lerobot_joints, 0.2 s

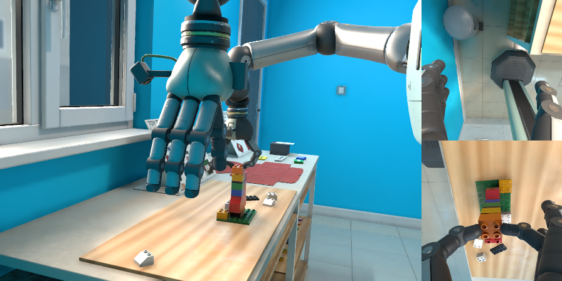R joints 110 47 -122 95 -75 13 130, 533 -335 162, -6 -3 -100, 99 8 -6, 24, tips 0 -23 130, 23 78 146, 0 19 131, -23 77 145. L joints 138 58 -126 133 -79 22 -111, 395 290 279, 0 0 -100, 0 -100 0, 126, tips 0 76 145, 23 -74 147, 0 -74 147, -23 -74 147. Torso joints 747. Base. Camera 214 725 373, 36 -93 -12, -93 -36 5
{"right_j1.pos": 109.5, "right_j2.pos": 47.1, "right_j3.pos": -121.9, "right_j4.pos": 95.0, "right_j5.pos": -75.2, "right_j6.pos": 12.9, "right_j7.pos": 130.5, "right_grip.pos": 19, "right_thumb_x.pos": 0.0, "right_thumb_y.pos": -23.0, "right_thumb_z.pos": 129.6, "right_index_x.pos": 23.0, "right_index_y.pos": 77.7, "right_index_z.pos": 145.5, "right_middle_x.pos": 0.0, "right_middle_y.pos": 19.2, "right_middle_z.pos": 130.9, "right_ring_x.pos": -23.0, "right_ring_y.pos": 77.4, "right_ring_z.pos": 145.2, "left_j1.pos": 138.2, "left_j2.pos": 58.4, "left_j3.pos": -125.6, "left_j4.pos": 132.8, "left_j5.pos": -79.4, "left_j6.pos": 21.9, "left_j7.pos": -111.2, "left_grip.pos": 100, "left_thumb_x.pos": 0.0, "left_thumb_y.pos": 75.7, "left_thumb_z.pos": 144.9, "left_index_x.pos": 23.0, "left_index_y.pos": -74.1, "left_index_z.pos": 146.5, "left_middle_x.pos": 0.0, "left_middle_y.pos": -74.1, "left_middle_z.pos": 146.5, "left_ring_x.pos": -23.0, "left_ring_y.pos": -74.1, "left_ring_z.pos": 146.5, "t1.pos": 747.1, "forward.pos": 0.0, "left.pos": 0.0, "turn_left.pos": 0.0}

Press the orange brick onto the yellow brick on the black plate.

{"right_j1.pos": 108.2, "right_j2.pos": 47.0, "right_j3.pos": -122.1, "right_j4.pos": 94.2, "right_j5.pos": -74.2, "right_j6.pos": 12.4, "right_j7.pos": 130.1, "right_grip.pos": 8, "right_thumb_x.pos": 0.0, "right_thumb_y.pos": -2.5, "right_thumb_z.pos": 115.2, "right_index_x.pos": 23.0, "right_index_y.pos": 77.6, "right_index_z.pos": 145.6, "right_middle_x.pos": 0.0, "right_middle_y.pos": -11.1, "right_middle_z.pos": 111.3, "right_ring_x.pos": -23.0, "right_ring_y.pos": 77.3, "right_ring_z.pos": 145.3, "left_j1.pos": 138.1, "left_j2.pos": 58.2, "left_j3.pos": -125.6, "left_j4.pos": 132.5, "left_j5.pos": -79.4, "left_j6.pos": 21.9, "left_j7.pos": -111.3, "left_grip.pos": 100, "left_thumb_x.pos": 0.0, "left_thumb_y.pos": 75.8, "left_thumb_z.pos": 144.9, "left_index_x.pos": 23.0, "left_index_y.pos": -74.1, "left_index_z.pos": 146.5, "left_middle_x.pos": 0.0, "left_middle_y.pos": -74.1, "left_middle_z.pos": 146.5, "left_ring_x.pos": -23.0, "left_ring_y.pos": -74.1, "left_ring_z.pos": 146.5, "t1.pos": 746.8, "forward.pos": 0.0, "left.pos": 0.0, "turn_left.pos": 0.0}
